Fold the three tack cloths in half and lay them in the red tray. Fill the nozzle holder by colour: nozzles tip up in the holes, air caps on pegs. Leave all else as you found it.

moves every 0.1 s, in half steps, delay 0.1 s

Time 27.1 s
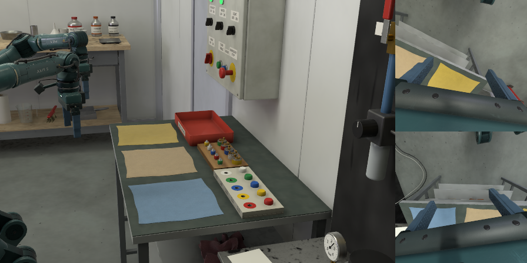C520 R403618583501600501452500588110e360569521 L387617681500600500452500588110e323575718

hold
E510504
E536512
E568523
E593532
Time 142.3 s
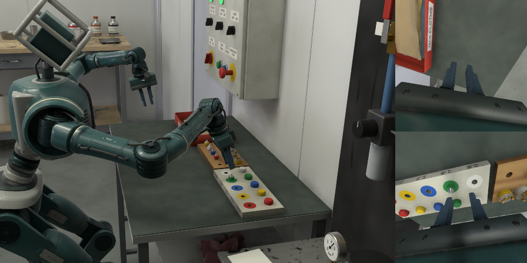C520 R529651596533594509475500597034e470619529 L449636715520598506405521476020e372598744

R484498578
R481500582e515492560
R480500584
R481500582
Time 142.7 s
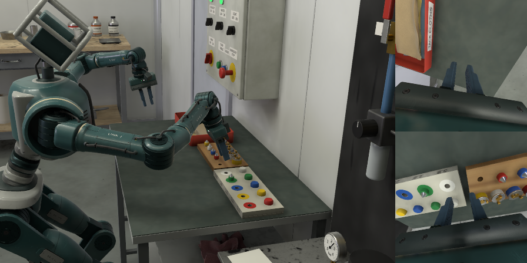C520 R525651613533594509475500597034e474618541 L449637715520598506405521476020e372598744

R481502580
R483506574
R485512566
R490524545
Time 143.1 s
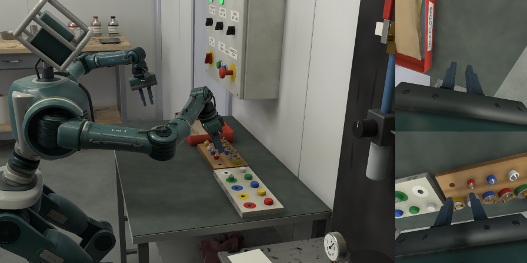C520 R521652629533594509475500597034e475618555 L449636715520598506405521476020e372598744

R495534526
R497538510
R499536504
R500528500
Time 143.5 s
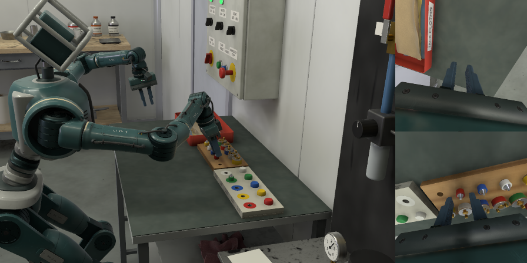C520 R520659634533594509475500597034e475621561 L449636715520598506405521476020e372598744

R498520499
hold
R500502500
hold
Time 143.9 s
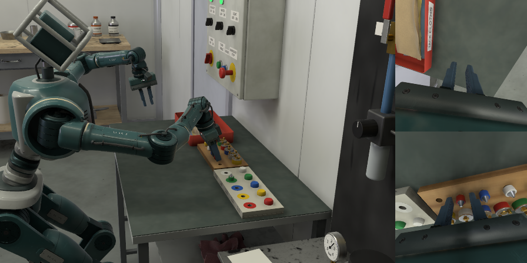C520 R520662634533594509475500597034e474623561 L449636715520598505405521476020e372598744

hold
R500500500500500500497
R500500500500500500497
R500500500500500500497
R500500500500500500497
hold
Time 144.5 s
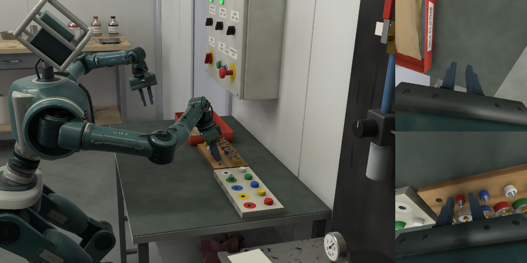C520 R520662634533594509475500597031e474623561 L449636715520598505405521476020e372598744

R500500500500500500497
hold
R500500500500500500497
hold
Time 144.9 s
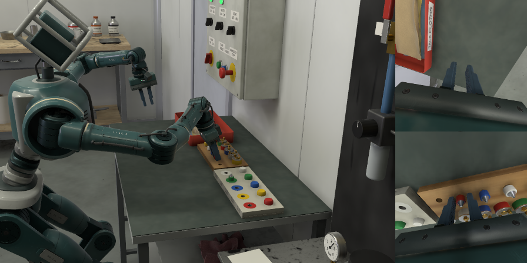C520 R520662634533594509475500597025e474623561 L449636715520598505405521476020e372598744

R500500500500500500497
hold
R500500500500500500497
hold
R500500500500500500497
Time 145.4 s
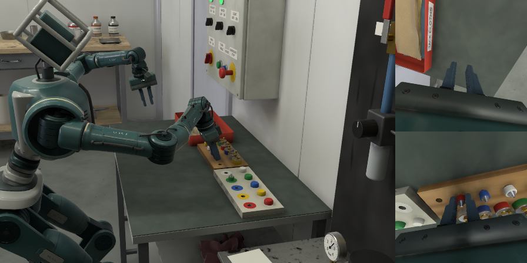C520 R520662634533594509475500597018e474623561 L449636715520598505405521476020e372598744

R500500500500500500497
R500500500500500500497
R500500500500500500497
R500500500500500500497
R500500500500500500497
R500498500500500500497
R500492500500500500497
R500484500500500500497
R500474500500500500497e504478501
R501466498500500500497e504478501
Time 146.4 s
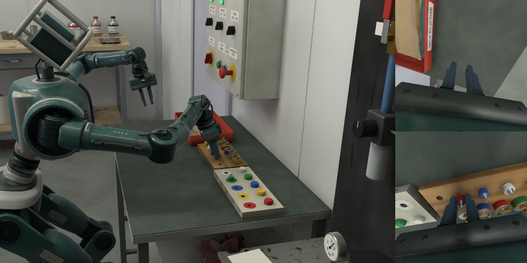C520 R520660634533594509475500597018e475622561 L449636715520598505405521476020e372598744

R502460492500500500497e503476495
R504458485500500500497e503478488
R510464463
R515476442
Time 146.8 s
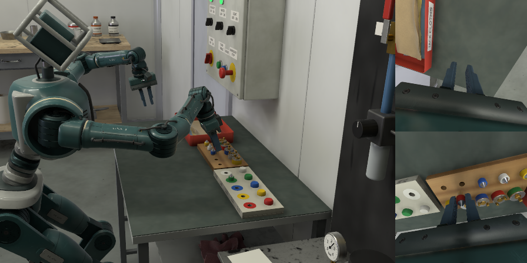C520 R521651632533594509475500597018e475617559 L449636715520598505405521476020e372598744

R519488426
R519496418
R520498414
R523500413
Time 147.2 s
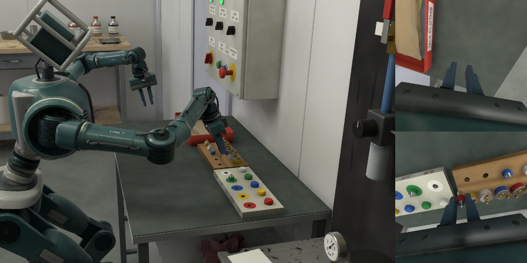C520 R525649616533594509475500597018e475617547 L449637715520598505405521476020e372598744

R522500415
R520500414
R521500412e483492440
R520500414e480496443
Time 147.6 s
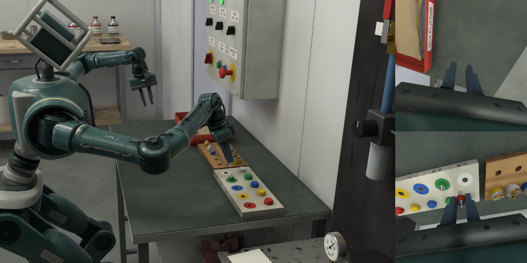C520 R529649597533594509475500597018e472618534 L449636715520598505405521476020e372598744

R520500414e479498447
R520500414
R521500412
R521500412
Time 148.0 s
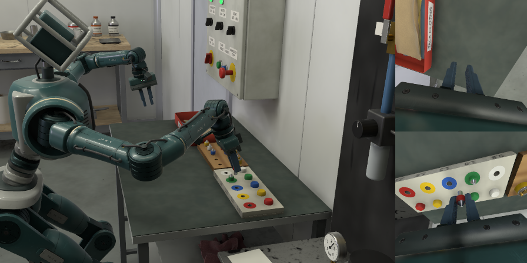C520 R534649579533594509475500597018e467617522 L449637715520598505405521476020e372598744

R521500412
R520502416
R518502422
R517502428
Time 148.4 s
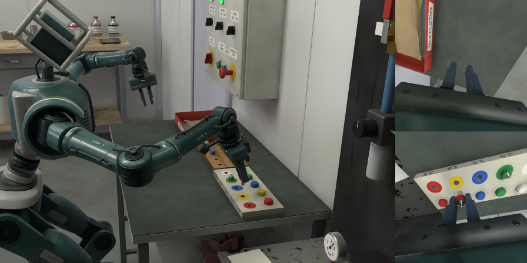C520 R538649561533594509475500597018e462617513 L449636715520598505405521476020e372598744

R514508438
R511516449
R507522467498502499497
R504526485
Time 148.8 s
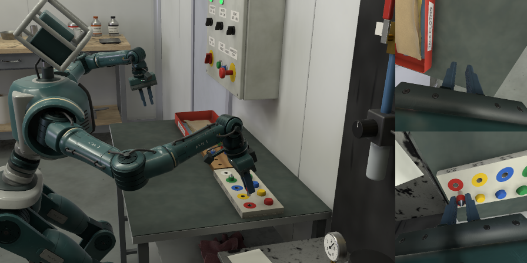C520 R541651549533594509475500597018e459618508 L449636715520598505405521476020e372598744

R501526496500500500497e499504498
R501520498500500500497e499500498
R500510500500500500497
hold
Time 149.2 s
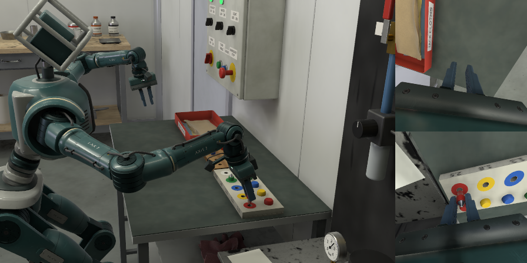C520 R541656547533594508475500597018e458618507 L449636715520598505405521476020e372598744

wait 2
R499502498
R499504498
hold
R500502500
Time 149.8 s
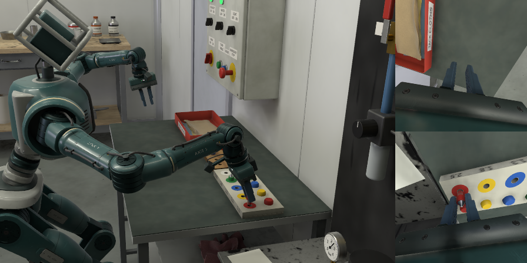C520 R541657547533594508475500597018e458619507 L449636715520598505405521476020e372598744

hold
hold
hold
R501500498
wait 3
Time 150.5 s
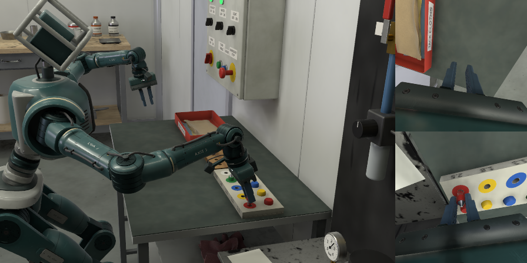C520 R541657547533594508475500597018e458619507 L449636715520598505405521476020e372598744

R501504502
R501508502
R499510502
R500510500
R500510500
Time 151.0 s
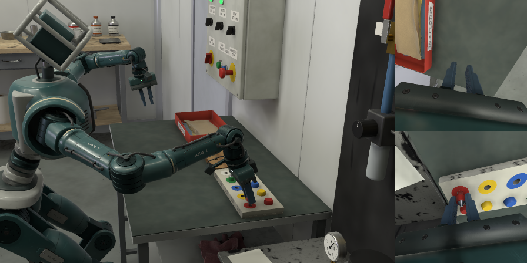C520 R541659547533594508475500597018e458619507 L449636715520598505405521476020e372598744

R498508499
R498508499
R499508498
R498506499
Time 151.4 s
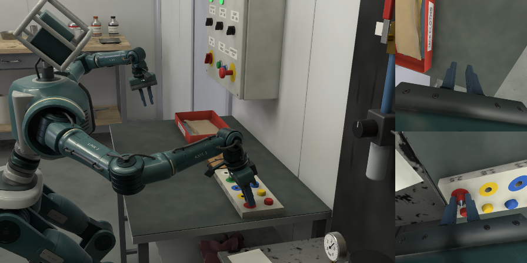C520 R541660547534594508475500597018e457620507 L449636715520598505405521476020e372598744

hold
R498502499
hold
R498500499499500502516
R498500499
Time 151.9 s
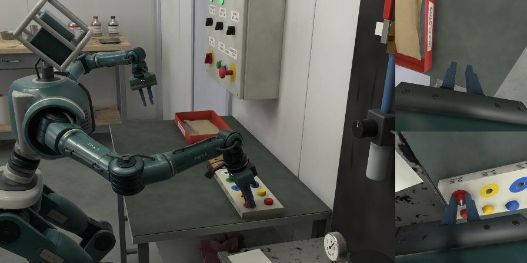C520 R541661547534594508475500597018e457620507 L449636715520598505405521476020e372598744

hold
hold
hold
hold
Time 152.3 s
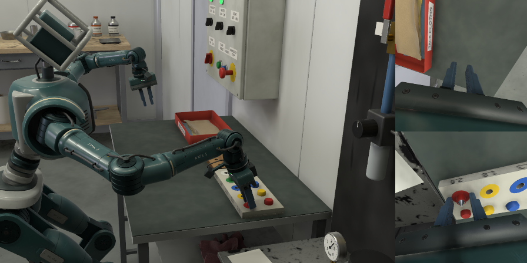C520 R541661547533594508475500597034e457620507 L449636715520598505405521476020e372598744

R500492500
R500484500
R500474500
R501466502
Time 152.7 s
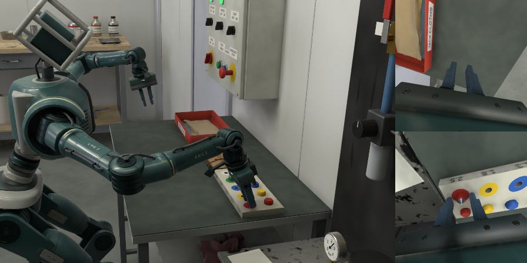C520 R541660547533594508475500597034e457620507 L449636715520598505405521476020e372598744

R498464514
R492468529
R489476551
R485488566
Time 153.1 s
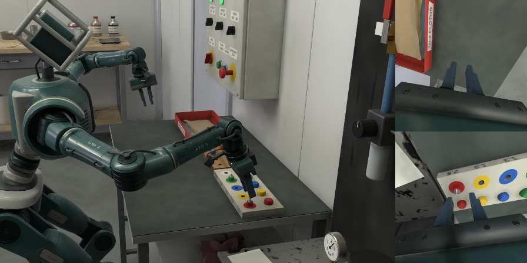C520 R540653550533594508475500597034e459618509 L449636715520598506405521476020e372598744

R482496578e518498525
R482498586e522498533
R481498590e523500537
R479500590
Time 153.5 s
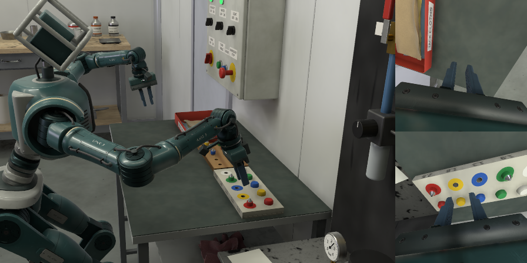C520 R537651563533594508475500597034e463617514 L449636715520598506405521476020e372598744

R478498591
R479500590
R479500590
R479500590
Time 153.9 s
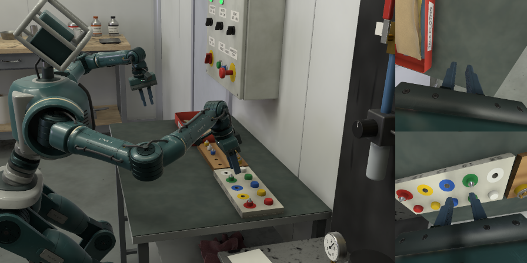C520 R532651585533594508475500597034e468618524 L449636715520598506405521476020e372598744

R478500591
R479500590e518494558
R479500590
R479500590501500498500
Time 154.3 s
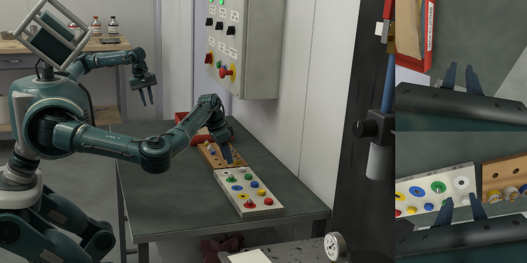C520 R528651604533594508475500597034e473618537 L449637715520598506405521476020e372598744

R478502591
R479500590
R477500589
R477502589
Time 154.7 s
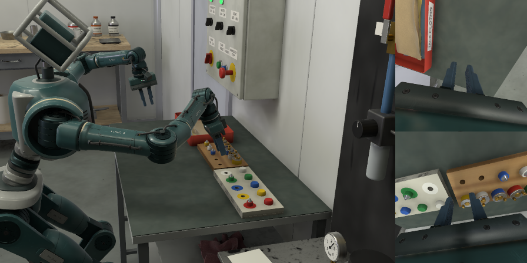C520 R523651624533594508475501597034e475618553 L449636715520598506405521476020e372598744

R481504582
R483510572e494490563
R486522552e493500542
R491534533
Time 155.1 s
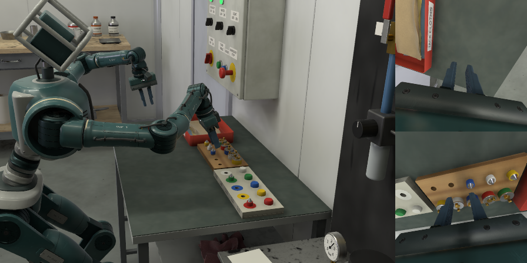C520 R519652641533594508475501597034e475616568 L449636715520598506405521476020e372598744

R496540515
R499536504
R500528500
R501522498
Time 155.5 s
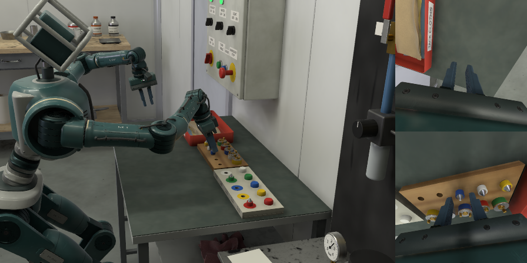C520 R518659646533594508475501597034e474620572 L449636715520598505405521476020e372598744

hold
hold
hold
R500500500500500500497
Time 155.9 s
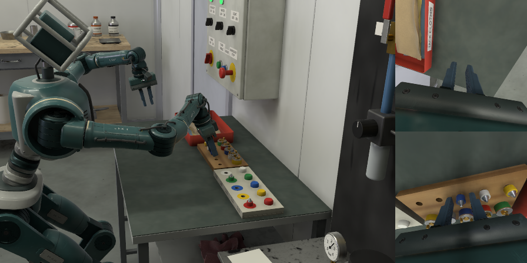C520 R518662645533594508475500597034e473621571 L449636715520598505405521476020e372598744

R500500500500500500497
R500500500500500500497
hold
R500500500500500500497
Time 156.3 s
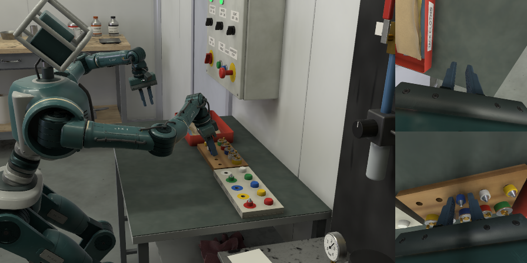C520 R518662645533594508475500597028e473621571 L449636715520598505405521476020e372598744

hold
R500500500500500500497
hold
R499500502500500500497
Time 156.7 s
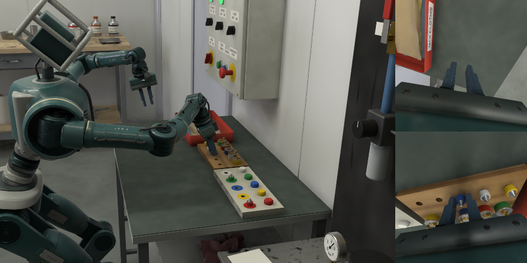C520 R518662645533594508475500597022e473621571 L449636715520598505405521476020e372598744

hold
R500500500500500500497
hold
R500500500500500500497
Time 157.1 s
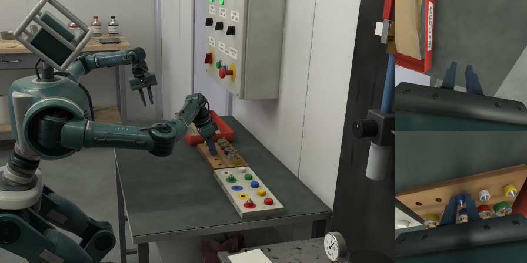C520 R518662646533594508475500597018e473621571 L449636715520598505405521476020e372598744

R500500500500500500497
R500500500500500500497
R500500500500500500497
R500500500500500500497
R500500500500500500497
R500500500500500500497
R500496500500500500497
R500488500500500500497
R500478500500500500497
R500470500500500500497
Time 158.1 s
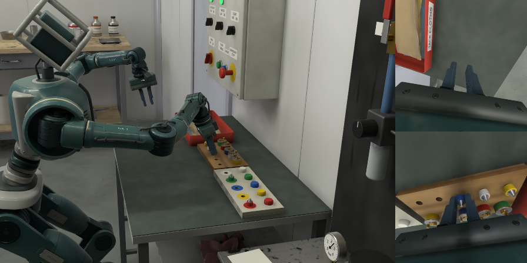C520 R518661646533594508475500597018e473621571 L449636715520598505405521476020e372598744

R501462496500500500497
R503458488500500500497
R508460471500500500497
R511470451500500500497
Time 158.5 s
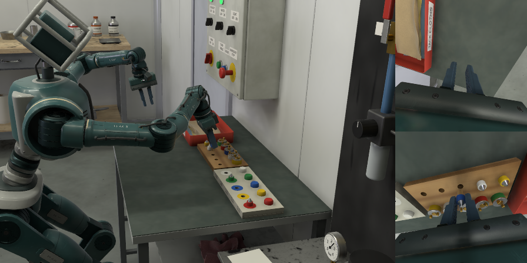C520 R518655645533594508475500597018e474617571 L449636715520598505405521476020e372598744

R516482432e508492438
R521492419
R523498413500500500497
R521502410
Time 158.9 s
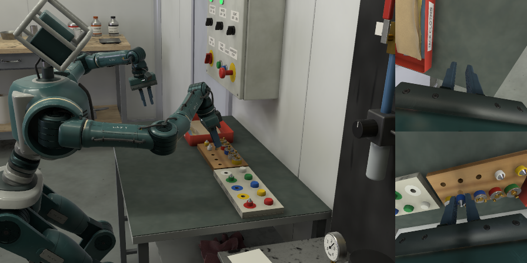C520 R521649631534594508475500597018e476616559 L449636715520598505405521476020e372598744

R521500412
R521500412499500502500
R521500410
R521500410e485496432
